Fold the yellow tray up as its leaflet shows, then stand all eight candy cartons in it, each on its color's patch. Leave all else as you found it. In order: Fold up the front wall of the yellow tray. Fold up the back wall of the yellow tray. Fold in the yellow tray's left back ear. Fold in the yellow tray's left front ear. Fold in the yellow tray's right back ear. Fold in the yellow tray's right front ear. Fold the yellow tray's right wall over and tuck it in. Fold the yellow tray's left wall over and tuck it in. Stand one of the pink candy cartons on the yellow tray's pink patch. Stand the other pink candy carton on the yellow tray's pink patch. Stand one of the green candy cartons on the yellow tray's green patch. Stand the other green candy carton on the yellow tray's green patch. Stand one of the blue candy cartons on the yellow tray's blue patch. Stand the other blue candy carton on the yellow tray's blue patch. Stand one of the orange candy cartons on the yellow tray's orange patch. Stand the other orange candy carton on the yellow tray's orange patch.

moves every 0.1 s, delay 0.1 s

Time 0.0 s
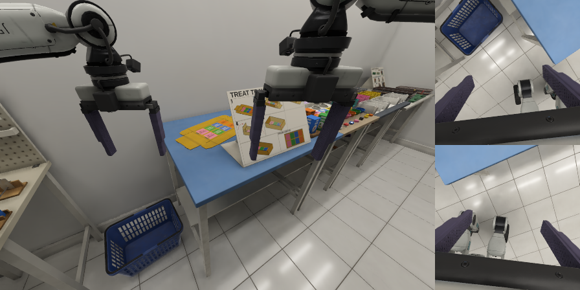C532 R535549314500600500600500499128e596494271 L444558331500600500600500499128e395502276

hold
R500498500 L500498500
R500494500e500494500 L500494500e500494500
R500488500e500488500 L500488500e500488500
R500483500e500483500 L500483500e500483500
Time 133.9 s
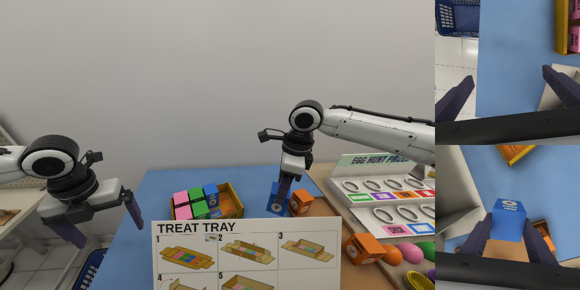C532 R545598327501600499538501593054e605535283 L427605302500600500595500533128e367531256

R436500510501472501500e448498527
R436500510501473500500e446499522
R437500510501474500500e444499517
R442500510501476501500e446499512
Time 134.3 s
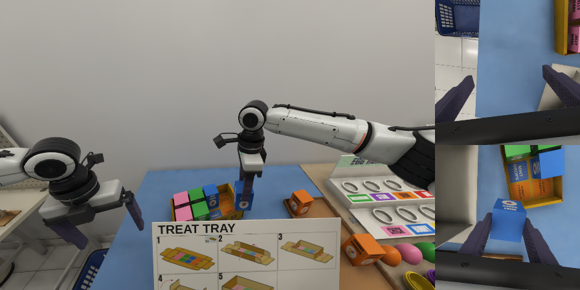C532 R517599332501600499496501600054e582536296 L427607302500600500595500533128e367531256

R451500508501479501500e453500507
R472500505501488501500e473501503
Re493500501
R502500501500500501500
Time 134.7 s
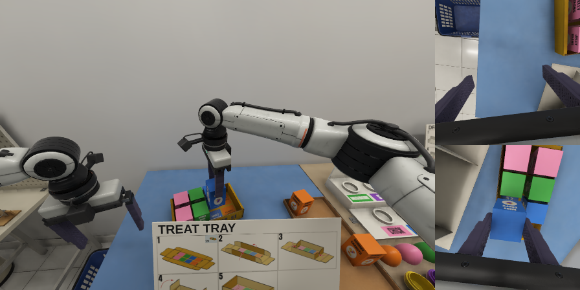C532 R497599335501600500467501594054e562535299 L427607302500600500595500533128e368531256

hold
hold
R500513500
R501528501
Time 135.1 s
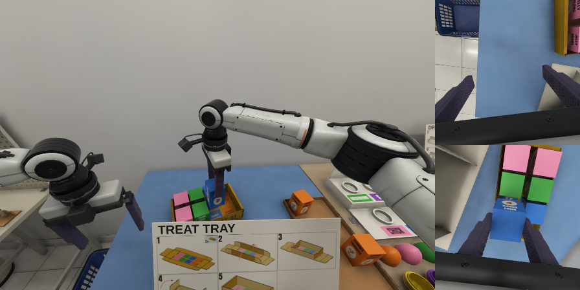C532 R497599335500600500466500594054e563536299 L427607302500600500595500533128e367531256

R501539501
R501542500
R501540500e499517500
R500535500501500500510
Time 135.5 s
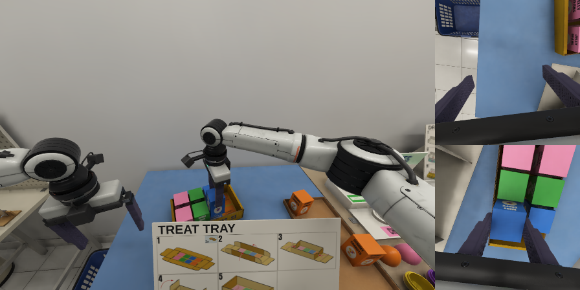C532 R497615335500600499467501594054e563544299 L427607302500600500595500533128e367531256

R500527500501500500503
R500519500500500500507
R501510501
hold
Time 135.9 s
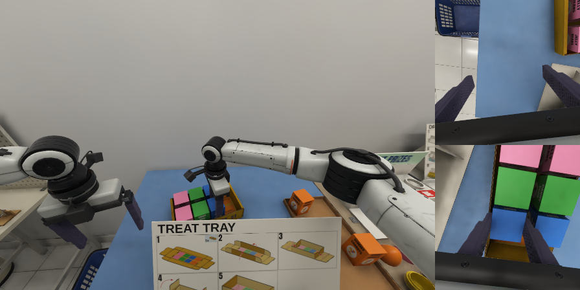C532 R497627336500600500467500594057e562549299 L427606302500600500595500533128e367531256

hold
hold
hold
R500496500
R501479500
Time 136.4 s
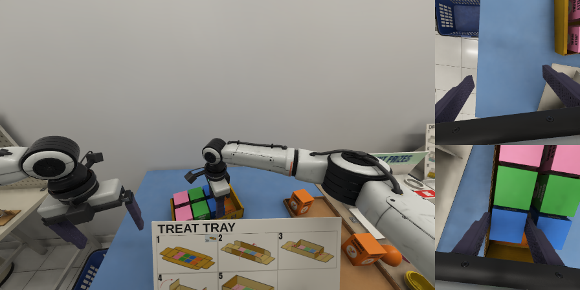C532 R497627336500600500467500594064e562549299 L427606302500600500595500533128e367531256

R505462500500500500512
R519455502
R533458503e530477497
R548474505500501500500e540483493
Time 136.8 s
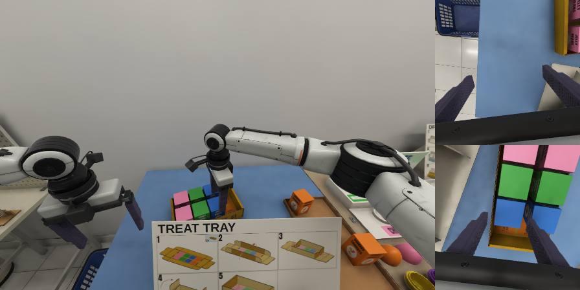C532 R499616336500600500466500594073e567543299 L427606302500600500595500533128e368531256

R557492506499502500500
R561504506499502500500
R561506506
R561509506499501499500e539502482
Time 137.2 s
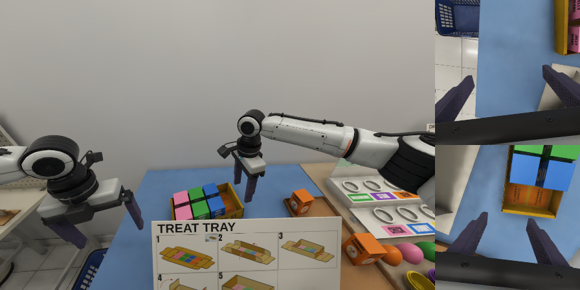C532 R524607338500600500469499595073e586539294 L427606302500600500595500533128e367531256

R561509506499502499500e536501481
R561509506e534502479
R561509506500501500500
R561508507500502500500
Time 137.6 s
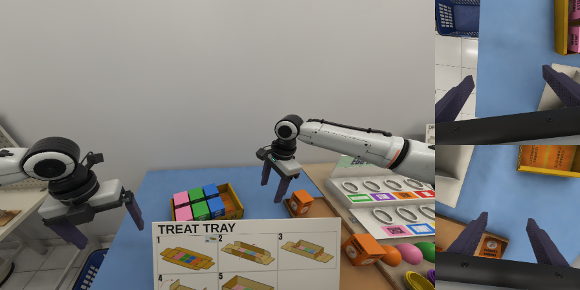C532 R552612341500600500470500596073e603541285 L427606302500600500595500533128e367531256

R560507506500502499500
R554507506
R545506505500501499500
R526503503
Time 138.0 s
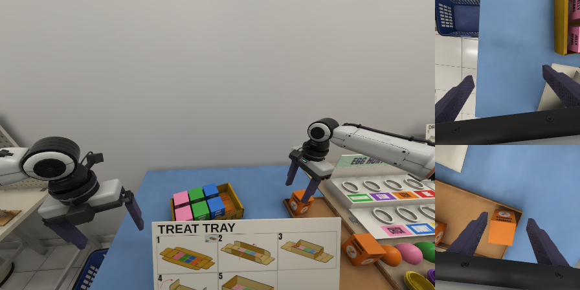C532 R577615343500600500472500596073e613543277 L427606302500600500595500533128e367531256

R508501501
hold
R500500500
R500502500
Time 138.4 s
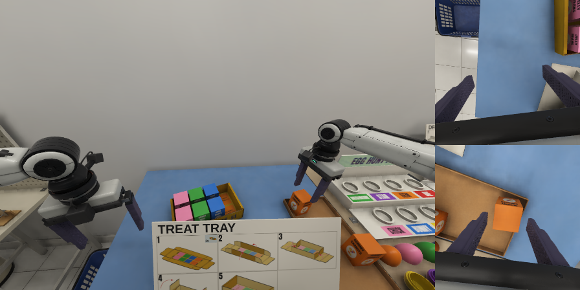C532 R584616344500600500473500596073e614544275 L427606302500600500595500533128e367531256

R501511501e499500501
R501522501
R501525501
R502522501500500500476
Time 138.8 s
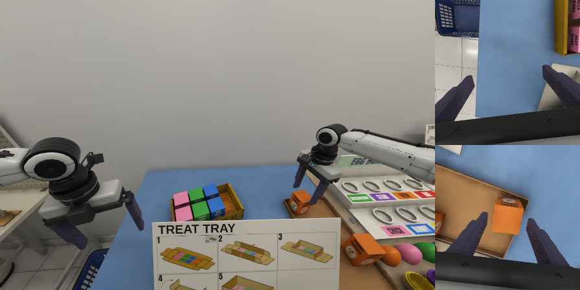C532 R584621344500600500473501596073e614545276 L427607302500600500595500533128e367531256

R501512501
R500504500
hold
hold
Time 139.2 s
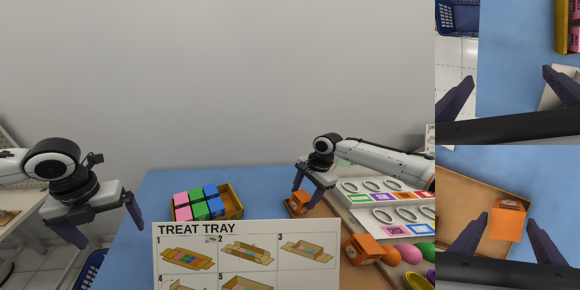C532 R585627344500600499473501596073e613548276 L427607302500600500595500533128e367531256

hold
R500499500
R500495500500500500494
R500487501
R499470501
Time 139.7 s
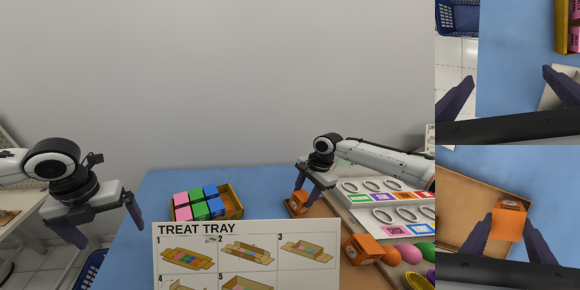C532 R585627344501600500473501596054e613547276 L427607302500600500595500533128e367531256

R494457501
R475462503500499500500
R454475507e480488519 Le500501500
R441487509500498500500e470491526
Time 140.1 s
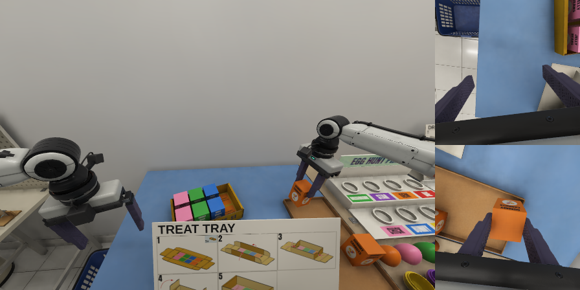C532 R580612345500600500473500596054e612542277 L427607302500600500595500533128e367531256

R437494510e465497527
R437498510500499500500e461500526
R437498510500498500500e457498524 Le500499500
R436498510e454499521
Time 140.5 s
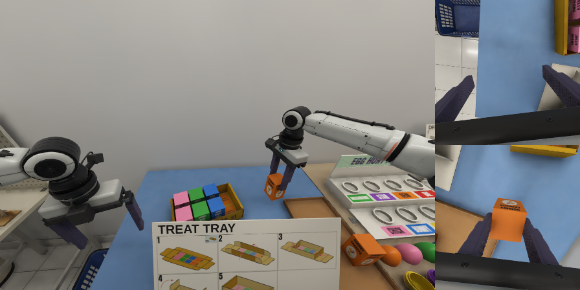C532 R554608349501600500471501596054e597540289 L427607302500600500595500533128e367532256

R436498510501499501500e451501519
R436497510501498501500e446499516
R437498509e442499512
R442498509501499500500e443499506
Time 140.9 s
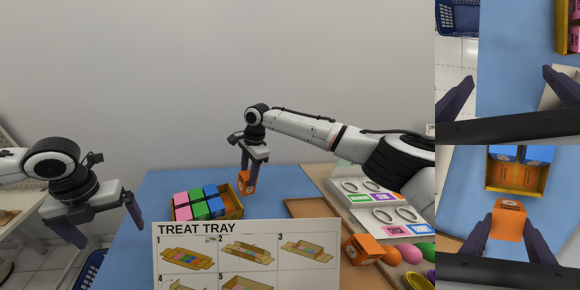C532 R525607354500600499468501595054e575540298 L427606302500600500595500533128e367531256

R452498508501499500500e449499501
R473499505
R492499502
hold
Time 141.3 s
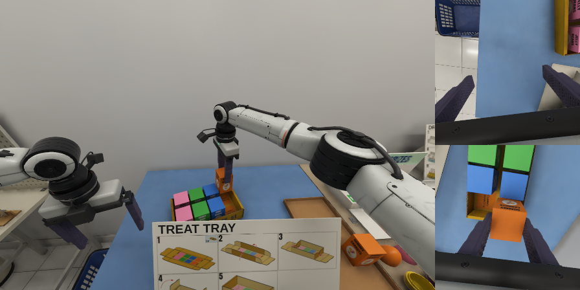C532 R506606357501600499467501594054e553539300 L427607302500600500595500533128e368531256

hold
R501502501
R502506501
R502518501
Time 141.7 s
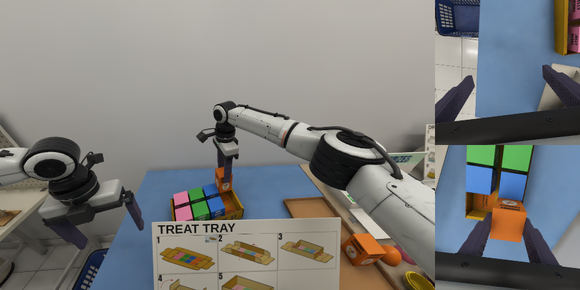C532 R505607357500600500467500594054e553539300 L427607302500600500595500533128e367531256

R501530501
R500537500
R500536500500500500510
R500529500500500500503
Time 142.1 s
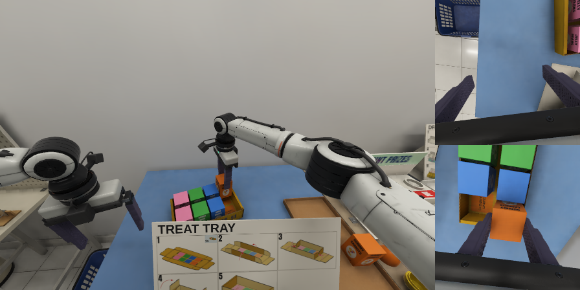C532 R506618358500600500467501594054e553546299 L427606302500600500595500533128e367531256

R500521500500500500507
R500511500
hold
hold
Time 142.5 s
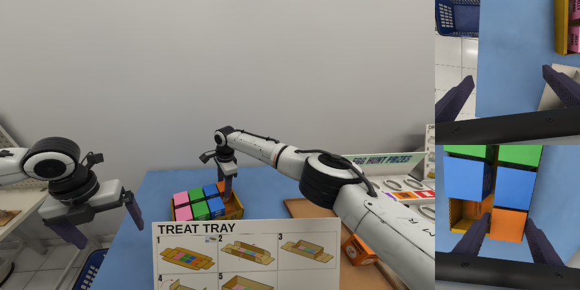C532 R506628358500600499467501594057e551551299 L427606302500600500595500533128e367531256

hold
hold
R500496500
R500478500
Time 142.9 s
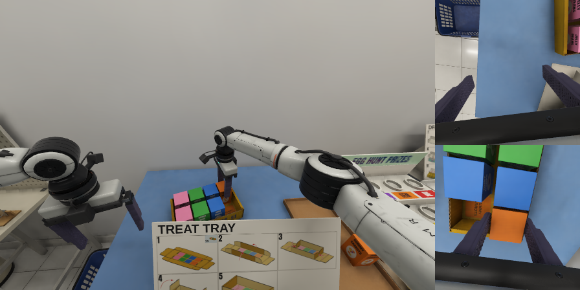C532 R506628358500600500467501594061e551551299 L427607302500600500595500533128e367531256

R502460499500500500512e511476502
R516456492500501500500
R532465484500502500500
R546482477500504501500
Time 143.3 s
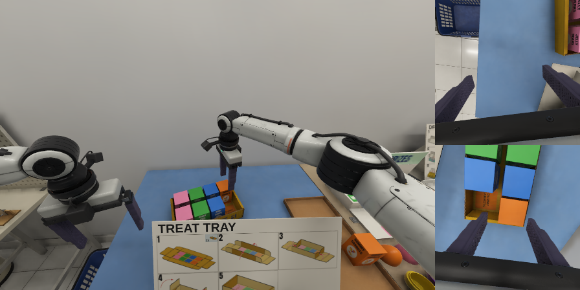C532 R509613356501600500467500594073e558542300 L427606302500600500595500533128e368531256

R555497472499505500500
R558504469499505500500e566501481
R558505469499505500500e562500475
R559505469498505500500e557501471
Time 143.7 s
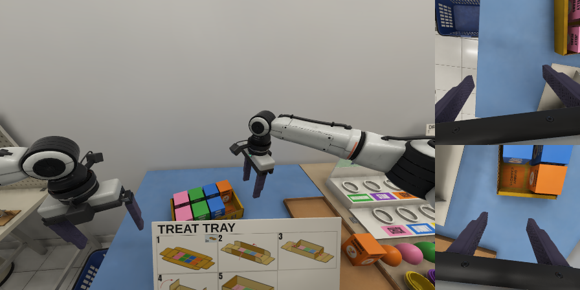C532 R534610343500600502474499597073e587541294 L427606302500600500595500533128e367532256

R559506469498505500500e552501467
R559506469498505500500
R559505469499505500500
R559505470499505500500
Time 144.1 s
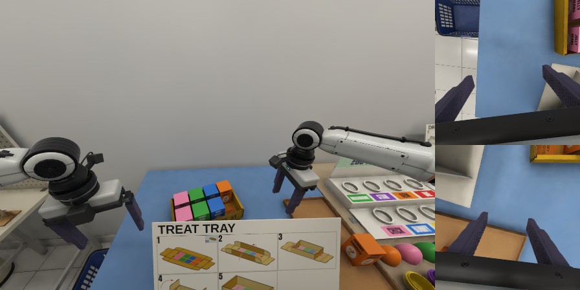C532 R556612331500600501481499598073e611541279 L427607302500600500595500533128e367532256

R559505470499504499500
R558505470499504499500
R557505470499505500500
R558504470499505500500
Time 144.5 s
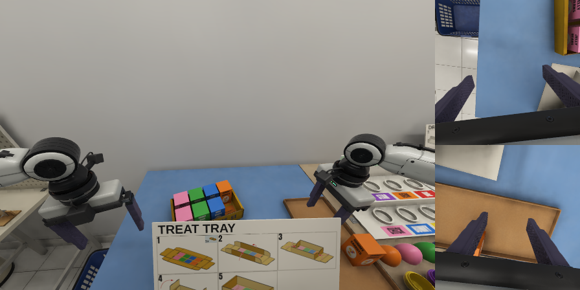C532 R582614318500600501487499599073e627542257 L427607302500600500595500533128e367532256

R557504470499505499500
R552504473499504499500
R544503477499504500500
R526502487
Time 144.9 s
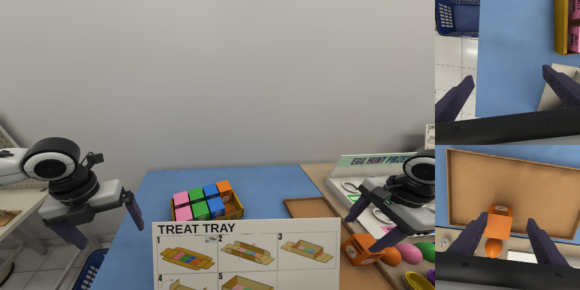C532 R608616303500600500495500600073e634542235 L427607302500600500595500533128e367532256

R508501496
R500500500500500499500
hold
hold
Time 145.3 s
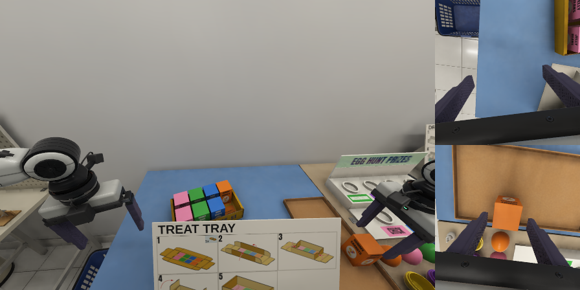C532 R613616301500600500497500600073e635542229 L427607302500600500595500533128e367531256

R500512500
R500523501
R501526501
R501522500500500500476
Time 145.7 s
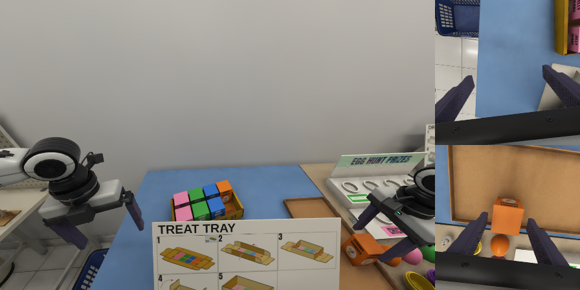C532 R613621301500600500497500600073e635542230 L427607302500600500595500533128e367532256

R500512499
R500503500
hold
hold
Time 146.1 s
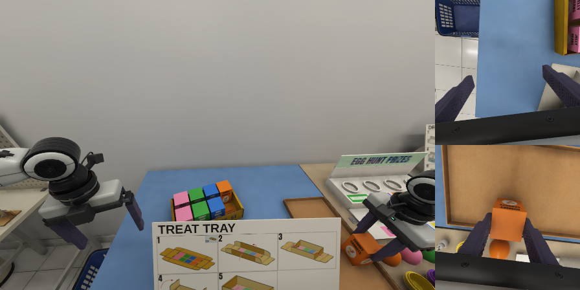C532 R613627301500600500497500600054e635543231 L427607302500600500595500533128e367532256

hold
R500499500500500500494
R500495500
R500487501
R499471501
R495456502
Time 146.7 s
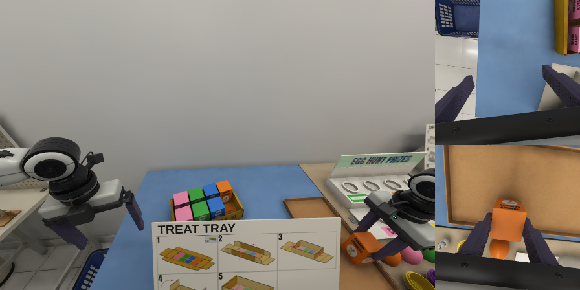C532 R613625301500600500497500600054e635543231 L427607302500600500595500533128e367531256

R479454507500498500500
R463461513500496500500e496494527 Le500500499
R449476519499495500500
R442489523499495500500
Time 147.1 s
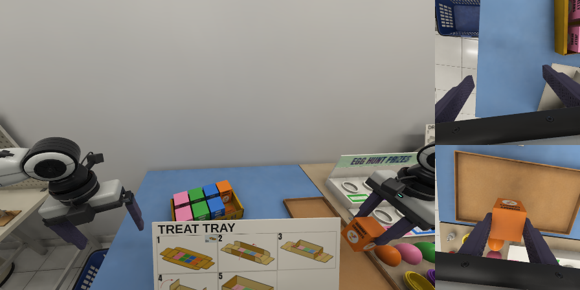C532 R604606304500600500494500600054e634541236 L427606302500600500595500533128e367531256

R438497523500495500500
R438497523500495501500
R439496523500495501500e472494550
R439496523501495501500
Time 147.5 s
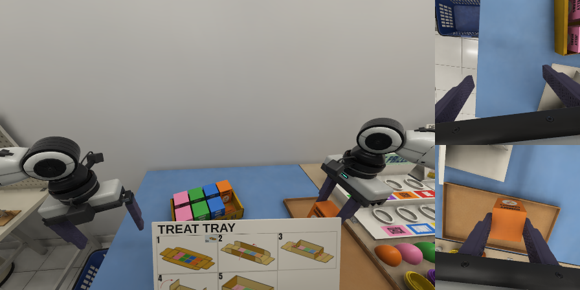C532 R578603315501600499486501599054e626539258 L427606302500600500595500533128e367531256

R439496523501495500500
R439496522501494500500
R438496523501494501500
R438496523501495501500e451495535
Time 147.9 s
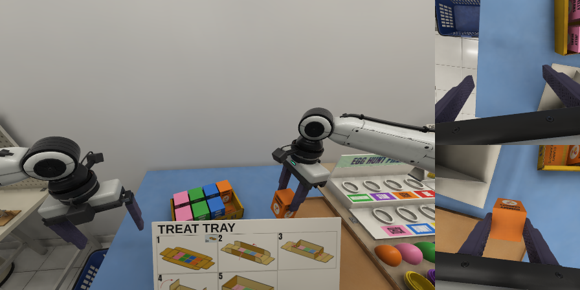C532 R554601324501600499479501598054e610537280 L427606302500600500595500533128e367531256

R439497523501495501500e447493531
R440496523501495501500
R445496522501495500500
R454497518501496500500
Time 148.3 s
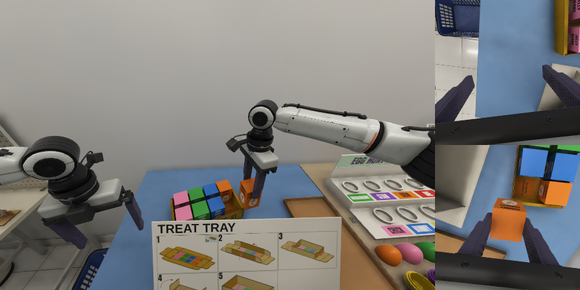C532 R527599334501600499471501596054e586535294 L427606302500600500595500533128e367531256

R474498511
R492499504501499501500
hold
hold
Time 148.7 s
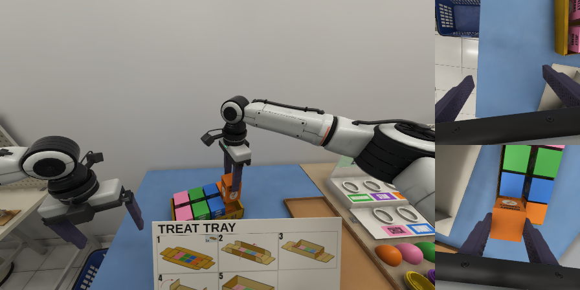C532 R511598340501600500467501594054e573535298 L427606302500600500595500533128e368531256

hold
hold
R502502502
R503506502
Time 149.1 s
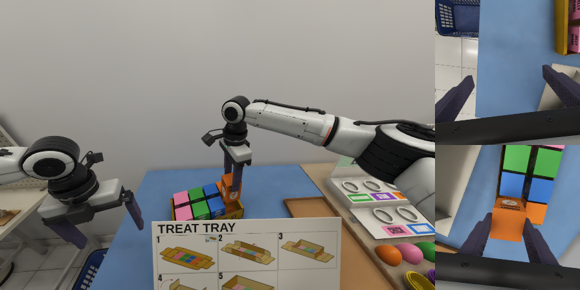C532 R511598340500600500466500594054e573535298 L427606302500600500595500533128e367531256

R502516501
R501527501
R500536501
R500541500e500516500
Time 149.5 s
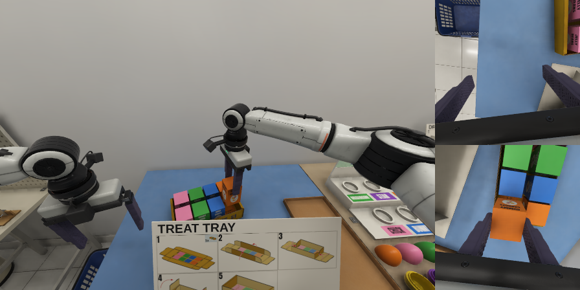C532 R512604341500600500466501594054e573539298 L427606302500600500595500533128e367531256

R500539499
R500534500500500500510
R500526500500500500503
R500518500501500500507
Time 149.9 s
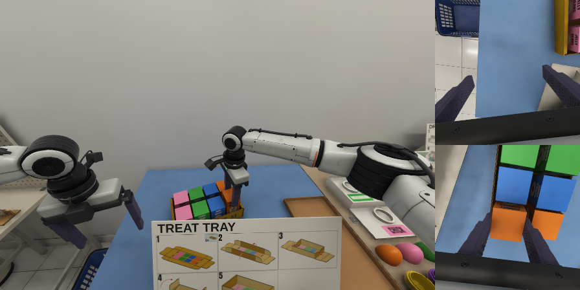C532 R512622341500600499466501594054e573546298 L427606302500600500595500533128e367531256

R500509500
hold
hold
hold
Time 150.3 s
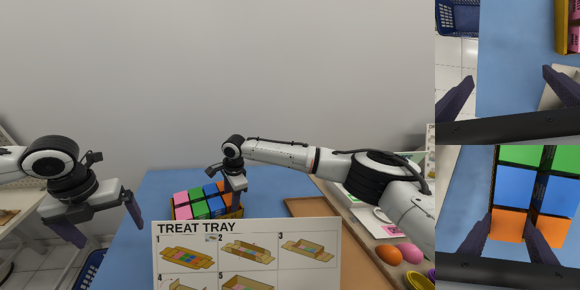C532 R512627341500600500466500594057e573549298 L427606302500600500595500533128e367531256

hold
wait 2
R500497500
R501483500
R502466500
